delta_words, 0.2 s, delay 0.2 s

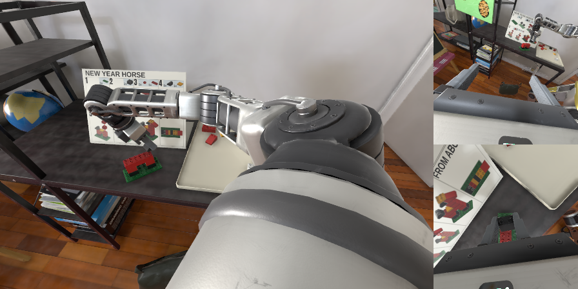R -230 413 455, 27 93 26, 71 0 -71, 31. L -436 248 -303, -9 34 94, 99 -4 11, 110. Base. Head -62 43. Camera 524, 0 68 74, 100 0 0

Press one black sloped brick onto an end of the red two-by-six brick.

R left 75 down 9 near 45 tipaway 1 cw 11 tipright 1 close 31 L right 0 tipaway 0 B500500500
